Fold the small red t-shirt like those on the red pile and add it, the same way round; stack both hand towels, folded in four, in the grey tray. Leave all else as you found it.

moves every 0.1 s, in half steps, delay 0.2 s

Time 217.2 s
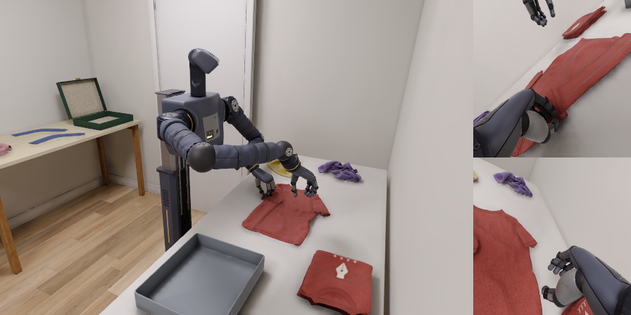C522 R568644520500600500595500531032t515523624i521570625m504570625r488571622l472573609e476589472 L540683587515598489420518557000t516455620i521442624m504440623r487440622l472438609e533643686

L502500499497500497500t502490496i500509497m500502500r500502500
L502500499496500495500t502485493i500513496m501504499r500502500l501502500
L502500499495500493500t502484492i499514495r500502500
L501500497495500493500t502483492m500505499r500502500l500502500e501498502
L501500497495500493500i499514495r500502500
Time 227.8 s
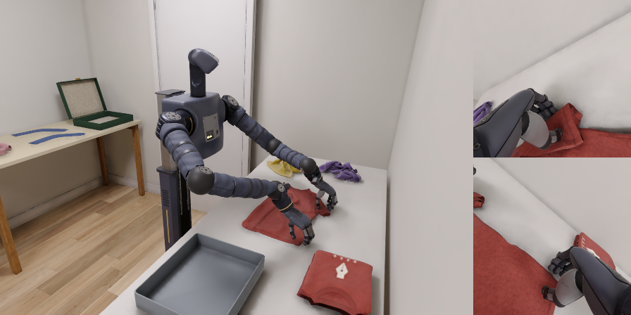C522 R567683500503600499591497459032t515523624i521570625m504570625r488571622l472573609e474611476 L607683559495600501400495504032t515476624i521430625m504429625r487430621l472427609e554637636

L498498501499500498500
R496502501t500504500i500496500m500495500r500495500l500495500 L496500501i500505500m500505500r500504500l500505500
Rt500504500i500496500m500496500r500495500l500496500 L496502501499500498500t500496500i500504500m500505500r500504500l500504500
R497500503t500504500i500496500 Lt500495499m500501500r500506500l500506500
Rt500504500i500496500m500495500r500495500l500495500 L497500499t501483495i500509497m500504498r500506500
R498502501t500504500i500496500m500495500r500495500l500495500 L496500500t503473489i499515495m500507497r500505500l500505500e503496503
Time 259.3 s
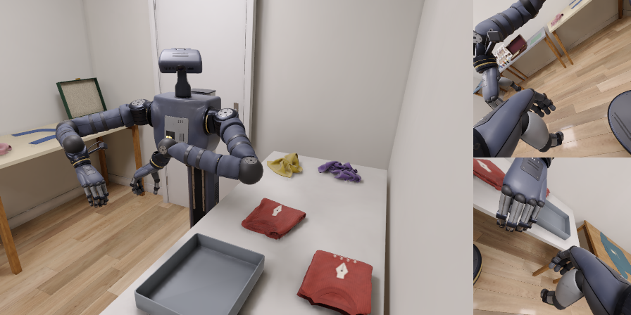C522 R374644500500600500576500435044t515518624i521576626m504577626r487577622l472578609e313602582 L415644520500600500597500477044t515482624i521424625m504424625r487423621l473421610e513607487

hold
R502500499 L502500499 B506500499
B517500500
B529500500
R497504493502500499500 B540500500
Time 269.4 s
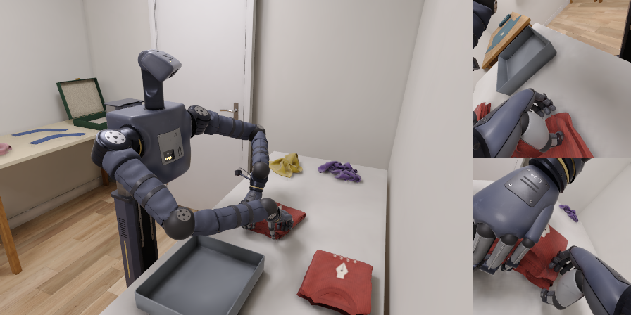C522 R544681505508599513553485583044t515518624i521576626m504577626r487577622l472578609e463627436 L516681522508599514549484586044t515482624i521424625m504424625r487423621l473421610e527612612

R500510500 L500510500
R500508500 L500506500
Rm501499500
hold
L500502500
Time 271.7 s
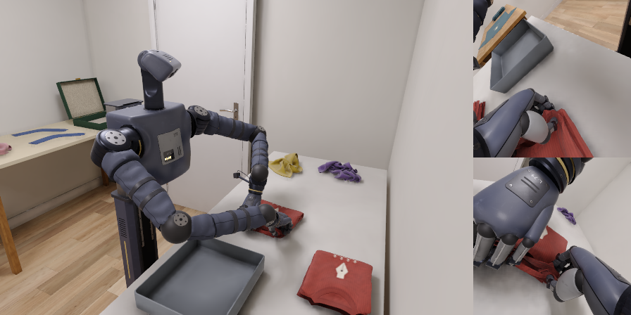C522 R545683506513597519552477582004t517544619i521561624m504564624r487563622l472565609e460631437 L517683523511597520548477585003t516455619i520438624m504437623r487436622l472435610e529612609

R499504498509500495500t501514494i500487496m500492498r500497500l500497500 L500502500510500494500t502486494i500513496m500506499r500504500
R500504500509500495500t501515493i500486495r500497500l500497500 L500502500509500495500l500502500
R501504502507500495500t501516493m500492498 L501502502t502484493i499514495m501505498r500503500l500502500
R501504502505500496500i499485495m500492497r500498500l500498500 L501504504502500499500t502483493i499515495m501506498r500503500l500502500
R503504501505500496500
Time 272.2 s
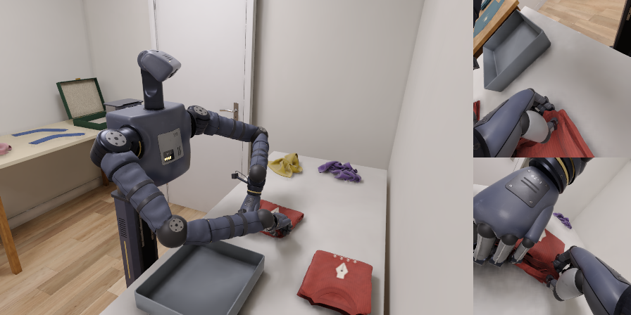C522 R545683506517595527551468580002t517544620i521561625m504562625r487558622l472560609e457634437 L517683523515595526547470583001t516455620i521439625m504440624r487440622l472439610e530613606

R503504501506500498500t501516492m501491497r500498500 Lt502483492r500503499l500501500
R501506502506500498500t501517492i500484494l500499500 L503504503t502482492i500517494m500507498r500503499l500502500
R501506502506500498500
Lt502482491
Rt501517492m500491497l500499500 Lt502481491m500508497r500502500l500501500
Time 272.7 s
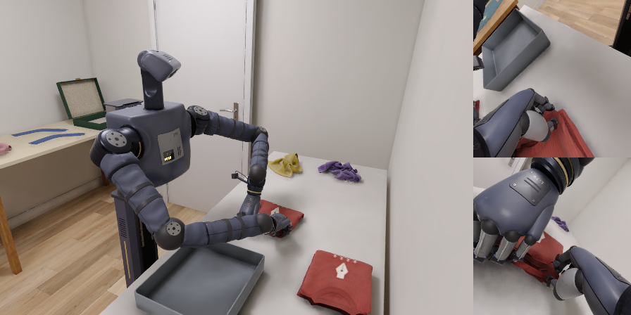C522 R545683506520593532550463578002t517545620i522561625m504561625r487556622l472559609e455637437 L517683524516595527547469583000t516455621i521439625m504441624r487443622l472442610e530613606

Ri498483494 Li499518494r500502500
hold
Rt501518492r500499500 Lr500502500l500501500
Rl500499500 Lt502480490i498518493m500508497l500502500
Rm501491496
Rt502519491i500482493m501490496r500499500 Lt502479490i499518493
hold
Lm501508497r500501500
Li499519493
L501506502r500502499
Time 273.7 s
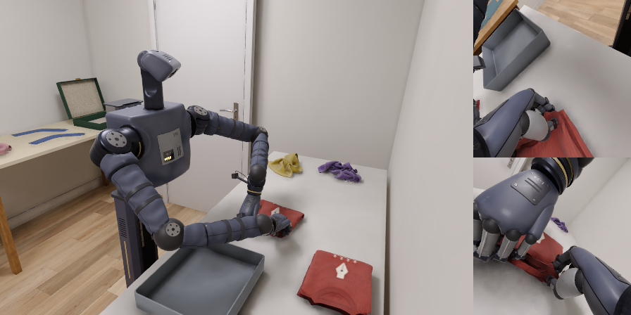C522 R545683506520592532550462578001t517545621i520562626m504561625r487554622l472557609e455637438 L517683524516595527547469583000t517456622i522440626m504442625r487447621l472446610e530612606

Lt502478489l500501500
Lm501508496
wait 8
R503490503494500502500 L501492504499500503500
R504476505493500505500 L504476505495500504500
R505466507491500505500e521464488 L507466506493500505500
R505460509491500505500l500499500e524460489 L505462507493500503500
R508456510490500506500 L505458509493498503500
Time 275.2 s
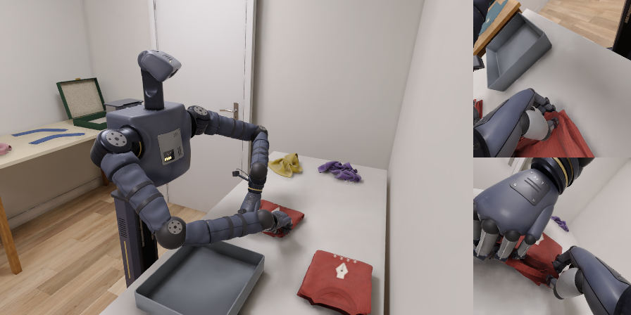C522 R546679507518594528550467580001t517545621i520562626m504560625r487554622l472557609e458633436 L518679524513596524547473584000t517455622i522440626m505442625r487447621l472446610e530610609

R508454514490498506500i500481493 L508456510491496505500
R511452517488498507500 L510454513490496506500
R512456519488498507500r500499500 L510456515491496505500
R509470512 L506470510495498504500
Rt501520490m500491496
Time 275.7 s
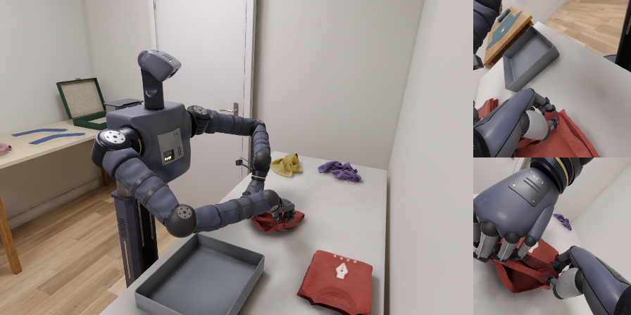C522 R548667510512598518551478583001t518544621i523561626m504560625r487554622l472556609e466622437 L520667527509598516546481587000t517455622i522440626m505442625r487447621l472446610e527605617

L499500498500500500500
hold
hold
hold
hold
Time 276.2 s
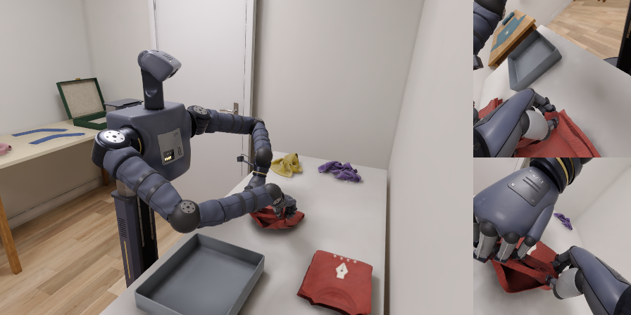C522 R548666511511598518551479583001t518544621i523561626m503559625r487553622l472556609e467621437 L520666527508598515546483587000t517455622i522440626m505442625r487447621l472446610e527604618

hold
hold
hold
hold
hold
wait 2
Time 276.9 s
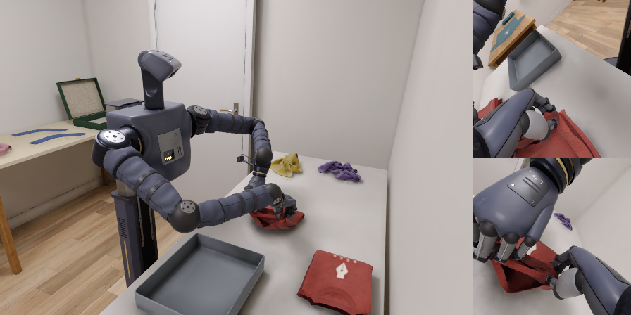C522 R548666511511598518551479583001t518544621i523561626m503559625r487553622l472556609e467621437 L520666528508598516546482587000t517455622i522440626m505442625r487447621l472446610e527604618

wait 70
R510468513495500504500 L509468512494498502500
R521438526488502509500 L518438525491496504500
R525424536487502510500 L521428533490494506500
R524432534486502508500e546424536 L519434533490496506500
R525438531487502505500e542416535 L522438528491498504500
R528442528490502502500e533418536 L524442527493500503500
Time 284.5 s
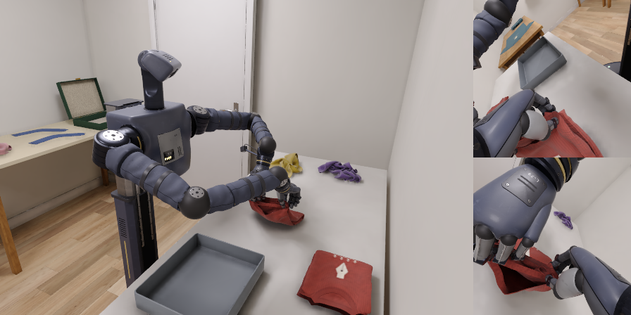C522 R554650517505600507553491584001t518544621i523561626m503559625r487553622l472556609e476608444 L525650534504600507543492590000t517455622i522440626m505442625r487447621l472446610e521597627

R527446530492500501500e528434545 L524448527494500502500
R529450530491500499500 L525450527492500501500
R527452524491500499500 L523452521492500501500
R522452513493500498500 L521452511492500501500
R519450499494500496500m501491496 L518452497496500500500
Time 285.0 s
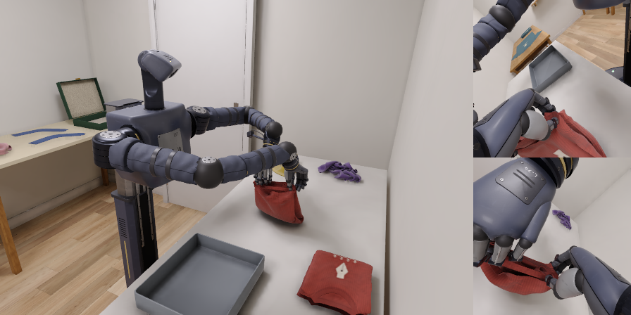C522 R560638524504600500554498584001t518544621i523561626m503559625r487553622l472556609e483592456 L530638540503600500543498590000t517455621i522440626m505442625r487447621l472446610e516592634

R519448488495500491500 L516450487499500496500
R521448483495500491500 L518448480499500496500
R524450480495500491500e501458508 L521448477499500496500
R525456477495500491500e500456506 L522454474499500496500
R527462475496500491500e503468507 L525462471499500496500
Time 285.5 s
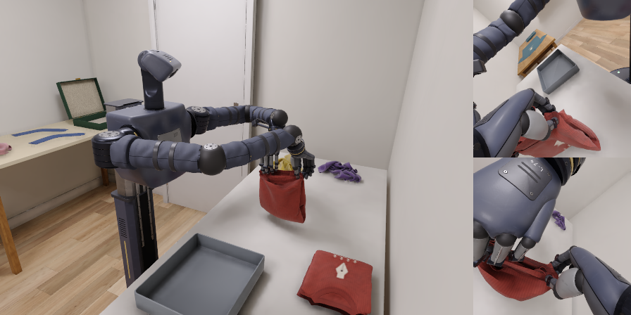C522 R566624521510599495553499584001t518544621i523561626m504559625r487553622l472556609e484583460 L536624537505600497543500590000t517455621i522440626m505442625r487447621l472446610e519590631

R527470466496500489500 L525472460498500494500
R529476454492500486500 L525476449496500491500e530492462
R531480441491502482500 L525480439496500491500
R528482433491502482500 L525480432495500491500
R525486432492500484500 L524486429495500491500
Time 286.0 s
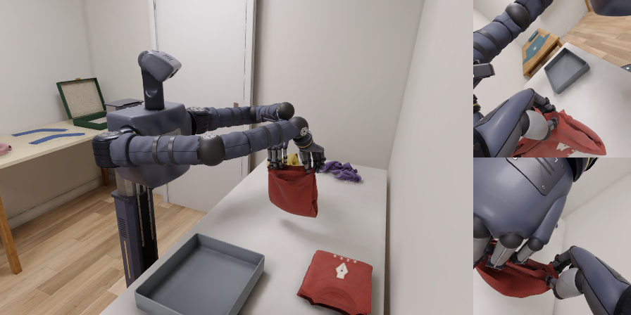C522 R575617511522597489554498584001t518544621i523561626m504559625r487553622l472556609e484578458 L543616525511599495543500590000t517455621i522440626m505442625r487447621l472446610e528589620

R524492435492500484500l500499500 L523492431495500491500
R522498440492500484500e492498469 L518496437495500493500
R519500443492500486500e494498472 L517498444497500493500
R516500447493500488500 L516500447497500493500
R514502447493500488500 L514502447495500493500
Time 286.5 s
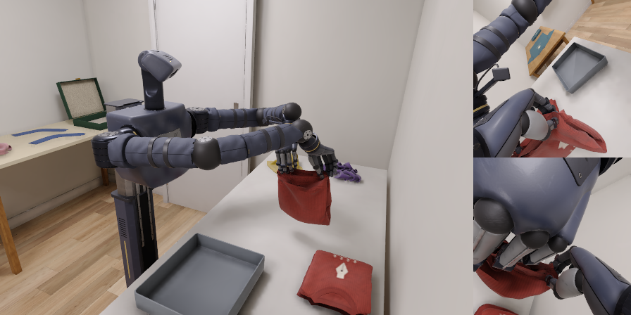C522 R581614493535592482553496585001t518544621i523561626m504559625r487553622l472555609e481578450 L549614508518598491543500590000t517455621i522440626m504442625r487447621l472446610e535589605

R513500450493500488500 L513500450495500493500
R510500455493500488500 L510502455497500493500
R506500472 L506500472
L501500491
hold
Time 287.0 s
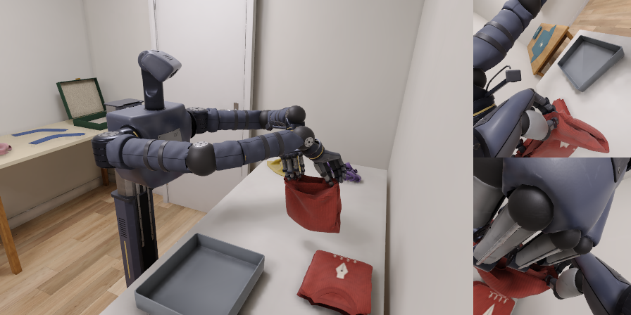C522 R585614481544587477553496585001t518544621i523561626m504559625r487553622l472555609e479580444 L553614495523597489543500590000t516455621i522440626m504442625r487447621l472446610e538589595

hold
R500500500
hold
B501500501
B509500503
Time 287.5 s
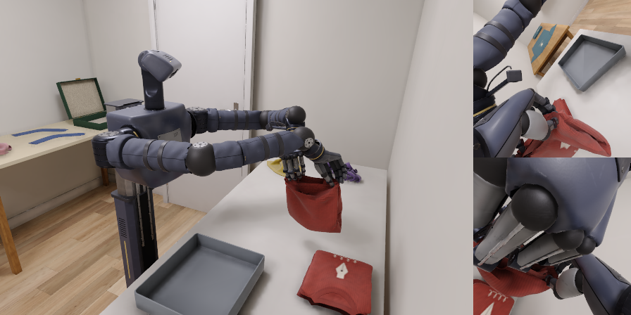C522 R585615481544587477553496585001t518544621i523561626m504559625r487553622l472555609e479580444 L553614496523597489543500590000t516455621i522440626m504442625r487447621l472446610e538589595

B523500507
B538500512
B548501516
B550501516
B544501513
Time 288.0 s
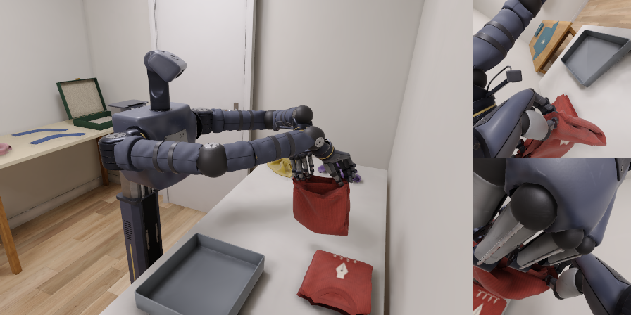C522 R599614480545587478550496587001t518544621i523561626m504559625r487553622l472555609e495580439 L566614493524597489540500591000t516455621i522440626m504442625r487447621l472446610e549589592

B533500509
B517500505
hold
hold
hold
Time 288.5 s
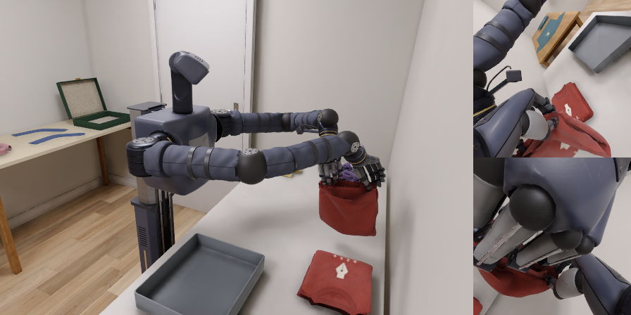C522 R615616478545587480547496588001t518544621i523561626m504559625r487553622l472555609e510580435 L582615490523597490538500593000t516455621i522440626m504442625r487447621l472446610e560589590

hold
hold
hold
hold
hold
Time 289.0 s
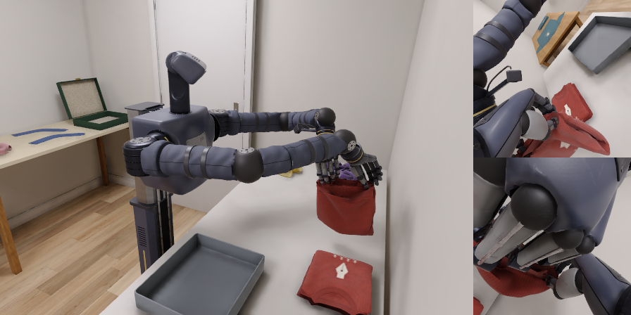C522 R614615479545587480547496588001t518544621i523561626m504559625r487553622l472555609e510580435 L581615491523597490538500593000t516455621i522440626m504442625r487447621l472446610e560589589

hold
hold
hold
hold
hold
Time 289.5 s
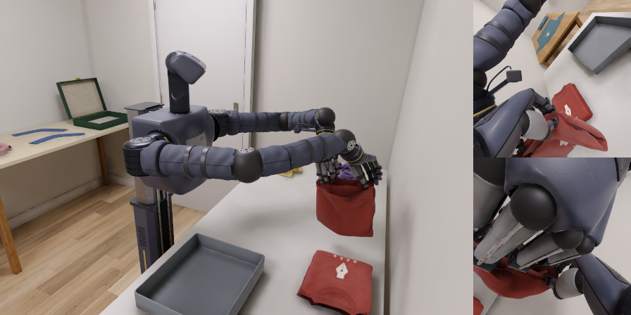C522 R613615479545587479547496588001t518544621i523561626m504559625r487553622l472555609e510580435 L581614491524597490538500593000t516455621i522440626m504442625r487447621l472446610e560589589

hold
hold
hold
L500500500
hold
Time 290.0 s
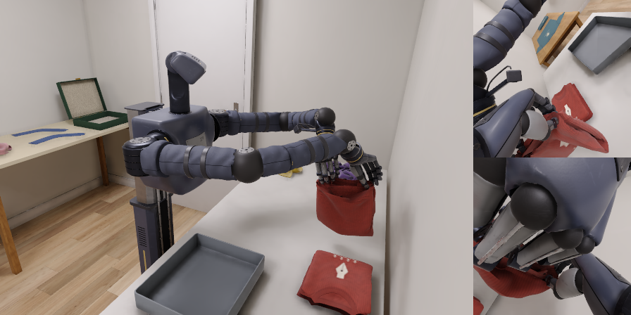C522 R613615479545587479547496588001t518544621i523561626m504559625r487553622l472555609e510580435 L580614491524597490538500593000t516455621i522440626m504442625r487447621l472446610e560589589

hold
hold
hold
hold
hold
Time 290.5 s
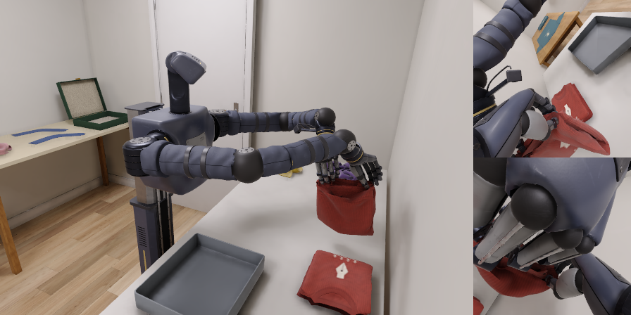C522 R613615479545587479547496588001t518544621i523561626m504559625r487553622l472555609e510580435 L580614491524597490538500593000t516455621i522440626m504442625r487447621l472446610e560589589

hold
R503502486 L504502488500502500500
R508506471497502499500 L510506477
R509510462497504499500 L510510470500504500500
R507512463 L507512469498504501500
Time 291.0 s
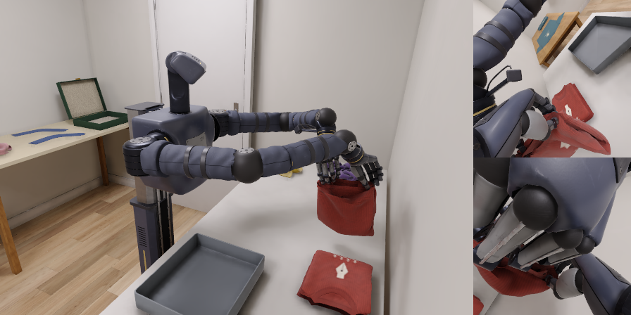C522 R614615476545586479548497588001t518544621i523561626m504559625r487553622l472555609e510580434 L582615489523597490539500592000t516455621i522440626m504442625r487447621l472446610e561590587

R501512465499502498500 L505512468498504501500
R500514466497504499500 L501514470
R499518464 L498518467499502498500
R496524463 L496522463
R494526462 L494526462
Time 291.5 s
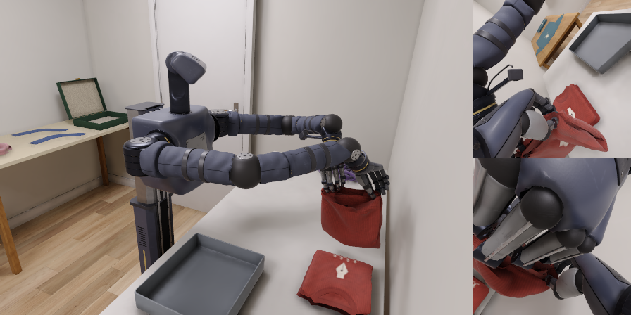C522 R615619466545586476550498586001t518544621i523561626m504559625r487553622l472555609e508583431 L583619480523597488541501591000t516455621i522440626m504442625r487447621l472446610e562592579

R492526462 L490528463
R490526468501498497500 L488526468
R487526473503498497500 L485524472502500499500
R487526471504498499500e485514472 L485524473
R487528471504498499500 L485526472501500497500
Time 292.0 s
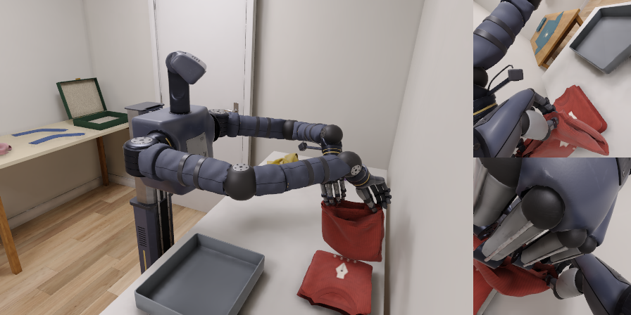C522 R612626457547585477549496587001t518544621i523561626m504559625r487553622l472555609e505588423 L581626471523597489541501591000t516455621i522440626m504442625r487447621l472446610e563595572

R486528469503498497500 L487528471503498497500e501502476
R485532467503498497500 L483530468504498499500e501502470
R484532465504496499500 L484530465504500499500e499506470
R486532463504496499500 L484534463504500499500
R486534465504498499500 L484532463
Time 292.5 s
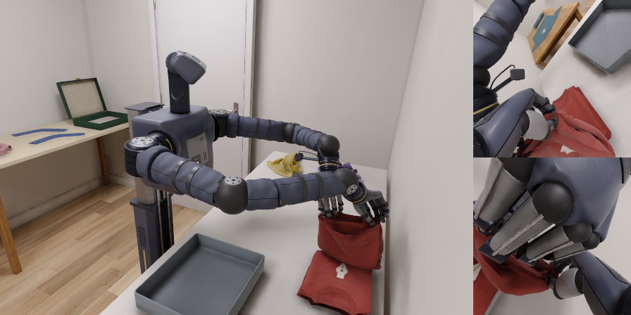C522 R609634449549585481547492588001t518544621i523561626m504559625r487553622l472555609e500594416 L577634463524597492541497591000t516455621i522440626m504442625r487447621l472446610e563596564

R486532465506498498500 L485530467501498497500
R486530469505496496500 L486530469503498497500
R486530469 L486528469504500499500
R488528470504498499500 L487526471504500499500
R490526469504498499500 L487526473
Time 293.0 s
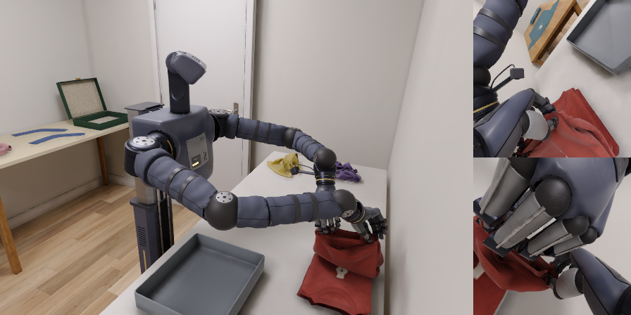C522 R605643440551585486544488589001t518544621i523561626m504559625r487553622l472555609e494602410 L573643454526596495540494592000t516455621i522440626m504442625r487447621l472446610e562599555

R489526472503498497500 L487526473502498499500
R489524472503498497500 L488526475504498499500
R490526474506496498500 L488524475
R491522478i497481493 L489520476501500497500
R495514487 L494512485501500497500
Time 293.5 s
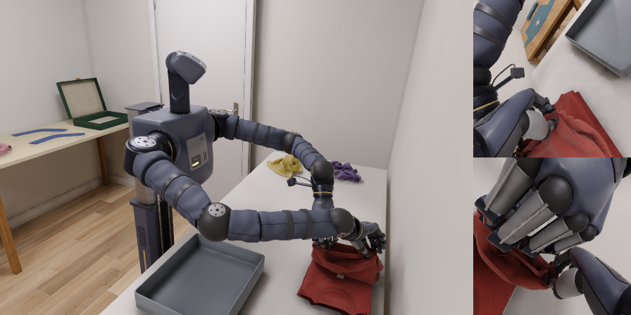C522 R602650432553584490542484589001t518544621i523561626m504559625r487553622l472555609e491608408 L570650446527596498539491592000t516455621i522440626m504442625r487447621l472446610e560602547

R499504496499500498500
R500500500t501521490r500499500
hold
hold
Rm501490496
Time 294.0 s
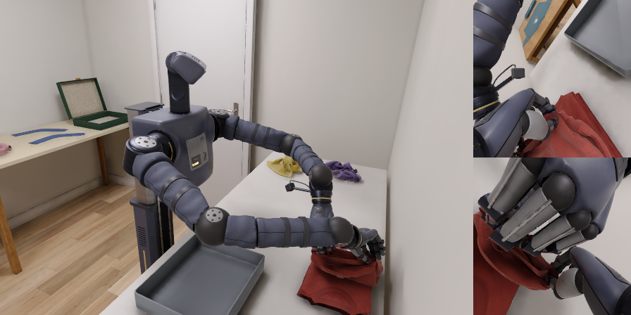C522 R601652431554584491541483589000t517545621i520561626m504559625r487553622l472555609e490610408 L569651444528596499539490592000t516455621i522440626m504442625r487447621l472446610e560603545

R499500498i500480492 L497500499
R492500490502500499500 L493500492
R487502484 L485502484502500499500
R485504478502498499500t501522489l500499500 L483504479e495492476
R487504477502498499500 L484504476502500499500
R487508477502498499500 L487506477
R488510481504498499500r500499500 L488508481502498499500
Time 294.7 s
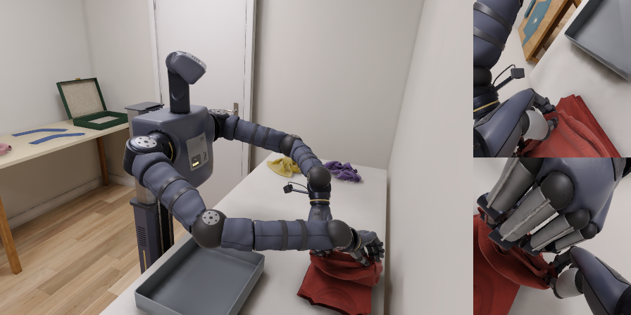C522 R599652427554584493541482590000t518544621i523561626m505559626r487553622l472554609e487611406 L567652441528596499539489592000t516455621i522440626m504442625r487447621l472446610e559602540

R489512478503498497500 L488512479504498499500
R489518476503498497500e492510495 L488516479
R489524476506496498500e494512500 L487522477504500499500
R491526478506496498500e498516505 L490526480
R493528483503498497500e500516504 L491528482503500497500
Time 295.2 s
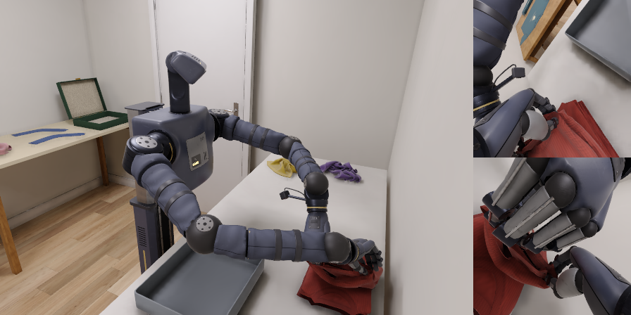C522 R596656421556583496538478590000t518545621i523561626m505559626r487552622l472554609e484614405 L564655435529596502538487592000t516455621i522440626m504442625r487447621l472446610e556603533

R494528485503498497500 L493528483
R493528483 L494526485502498499500
R494528485502498499500 L495526487502498499500
R497518493 L497516493
hold
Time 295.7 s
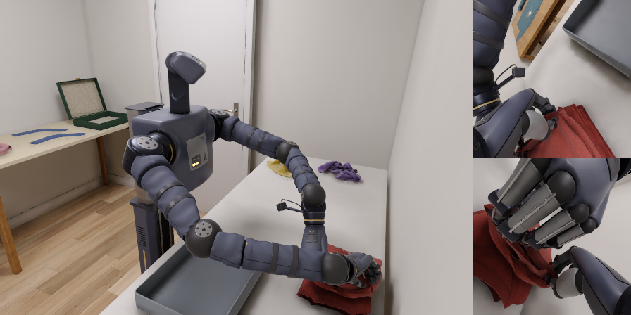C522 R594663416558582500536474590000t518545621i523561626m505559626r487552622l472554609e484618407 L562663431530595505537484592000t516455621i522440626m504442625r487447621l472446610e552606527

R501498502
L498498501
hold
hold
R501500497
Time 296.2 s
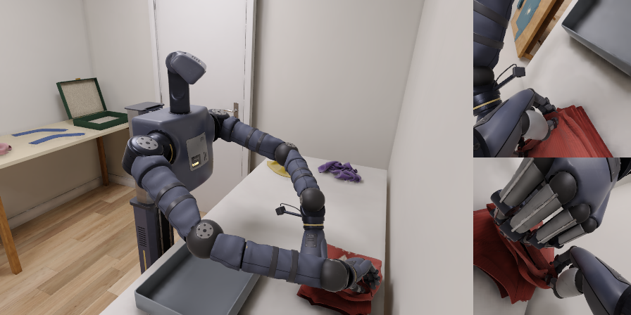C522 R594665416558582501535474590000t518545621i523561626m505559626r487552622l472554609e484618407 L562664430530595505536484592000t516455621i522440626m504442625r487447621l472446610e552606527

L497498499
hold
hold
hold
hold
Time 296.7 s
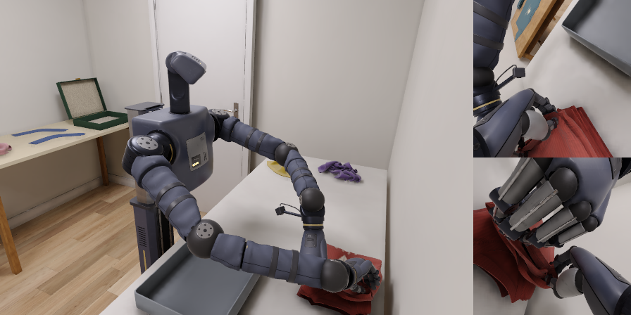C522 R594665416558582501535474590000t518545621i523561626m505559626r487552622l472554609e484618407 L562664430530595505536484592000t516455621i522440626m504442625r487447621l472446610e552606527

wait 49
R499510498502500499500 L499510498502500499500
R499520496503498497500 L497520499
R499524496503498497500 L497524497504500499500
R499524496504498499500 L499522496
R500520500 L497518497
R498518501 L498518501
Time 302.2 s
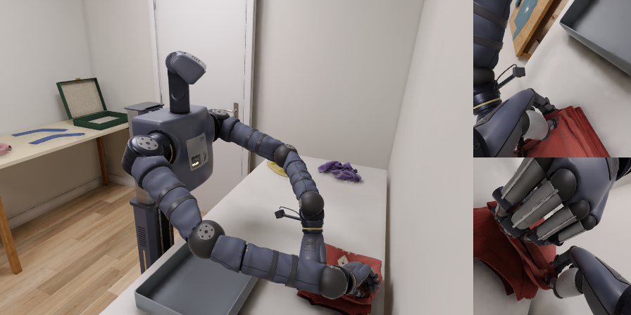C522 R594668415559581503534472590000t518545621i523561626m505559626r487552622l472554609e486620410 L561668429531595507536481591000t516455621i522440626m504442625r487447621l472446610e550608525

R501516502 L498516501
R500516500t500521489 L500516500
R499512498t499513494i498486494m500493496r500504500l500503500 L499510498t501487494i498513495m500505498r500497501l500497500
R498510494t498497500i498496498m499501498r500508500l500506500 L499506496t500504500i499503498m500498499r500491501l500494500
R497508493t497485503i498503499m499505499r500512500l500513500 L498506494t499515502i499495499m500493500r501489500l500491500
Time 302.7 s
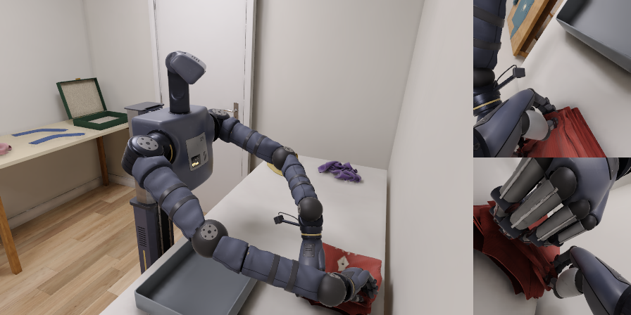C522 R593672415559580504533471590000t518545621i523561626m505559626r487552622l472554609e487621412 L561672429531595507536481591000t516455621i522440626m504442625r487447621l472446610e549610524

R497506493t497483503i499504499m500506499r500511500 L497504493t500517503i500494499m500492500r500490500l499490500
R496504491t498484502i500505500m500505500 L497502493t500516503i500493500l501493500
R496502491t499490501i500504500l501504500 L498502494t501514502i500493501m500496501r500496500l501494500
R496502489t500483500i500512500m500509500r500510500l501510500 L497502493t501519501i500485501m500491501r500490500l501490500
R492500486t500483500i500513500r500509500 L495500487t501517499i500485500m500492500r500491500l500490500
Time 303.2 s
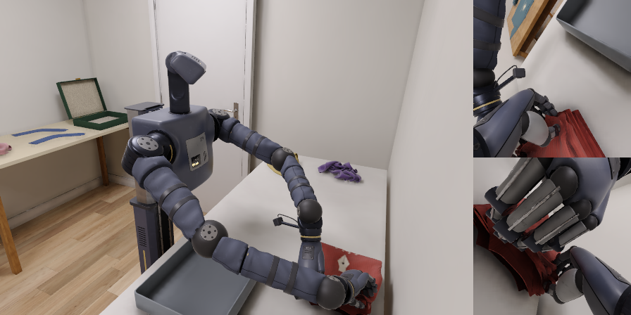C522 R593673414559581505533471590021t515530624i521566625m504566625r487566621l472567609e487621411 L560672427531595507536481591022t514472624i521435624m504434625r487434622l472433610e548610522

R491500482t501483500 L492498486t501513499i500494500
R492498484t501494500i500503500m500504500r500504500l500504500 L492496484t501508499m500497500r500497500l500496500
R492494486496502501500t501502500i500499500 L492494484498500501500t501504500m500497500r500498500
R492490484494504502500t500505501 L492490484496500501500t500496500m500498500
R489490483495504504500 L489490483494502502500t500492501e496492491
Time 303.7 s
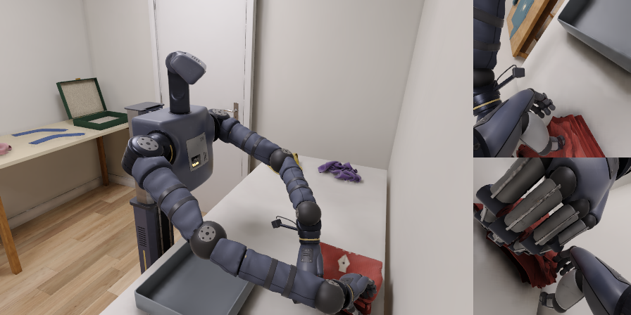C522 R591673410559581504534471590050t515512624i521578625m504575625r487576622l473578610e485621409 L558672424531595507536481591052t515491624i521423625m504425625r487424622l473422610e546610519

R490492485495504504500i500499500 L492490484494502502500t500492501
R494494490t500501500 L496494489t500495500
hold
hold
hold
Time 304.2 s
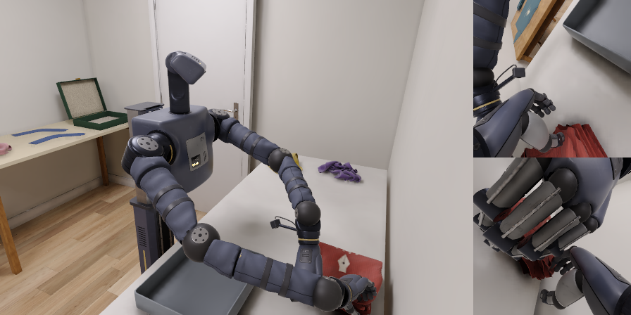C522 R589671406557582499537476590045t515517625i521577625m504576625r487577622l473579610e482620406 L556670420529596504537485592045t515484624i521424625m504424625r487423622l473422610e545609517

hold
hold
L501500502
hold
hold
hold
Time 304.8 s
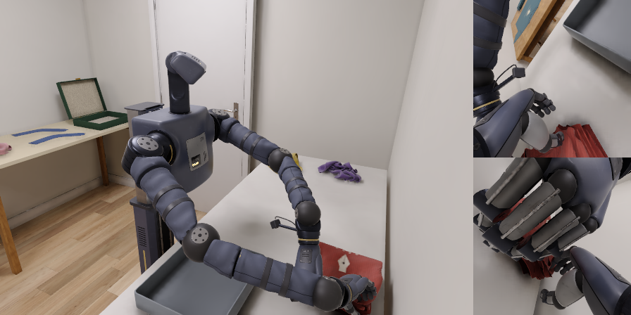C522 R589671406557582499537476590045t515517624i521577625m504576625r487577622l473579610e482620406 L557670420529596504537485592044t515483624i521424625m504424625r487423622l473422610e545609517

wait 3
R500496500498500501500 L500496500
R498480501496502501500 L498480501496500501500
R496462500493504505500e478474472 L497462503493502503500
R489452500493506505500 L496454506493502503500
R486452501493506505500 L493454509493500503500
R482456505497510508500 L492456518493494505500
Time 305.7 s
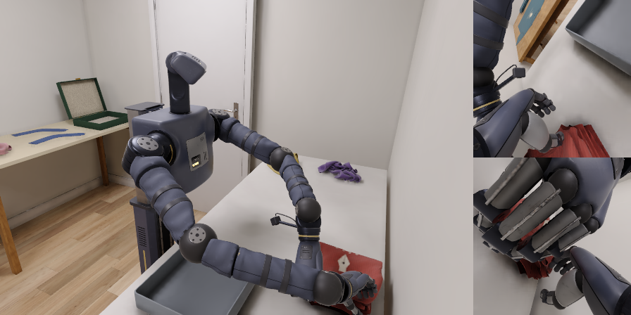C522 R588665406555583495539480590045t515517624i521577625m504576625r487577622l473579610e478616401 L556665420528596500538489592044t515483624i521424625m504424625r487423622l473422610e548607520

R478456504500514511500 L491456531492486507500
R469456508502516512500 L490458551493482509500
R461456511503518514500 L487458572493482509500
R456456513503518514500 L487458587493482509500e539488594
R452460514502518512500 L487462593491482510500e533490601
